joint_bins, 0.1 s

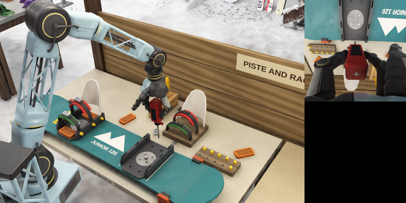R joints 26 17 -7 112 3 51 -108, 543 -303 259, -1 0 -100, 29 96 0, 34, tips 0 -29 175, 30 106 172, 0 29 177, -30 95 176. Torso joints 544. Base. Camera -652 -810 1239, 75 33 -58, 36 -93 -6

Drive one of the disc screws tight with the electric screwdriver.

131 123 127 137 128 124 124 33 128 128 128 128 128 128 128 128 128 128 128 128 128 128 128 128
